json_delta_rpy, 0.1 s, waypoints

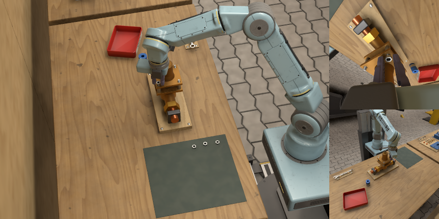R 548 -211 159, -1 -1 -100, 92 -39 -1, 18. Base. Camera 693 1013 1480, -8 -64 -77, -98 18 -5

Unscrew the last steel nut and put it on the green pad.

{"arm": {"position": {"x": 4.3, "y": 2.5, "z": 0.3}, "rotation": {"roll": 0.1, "pitch": -0.5, "yaw": -35.4}}}
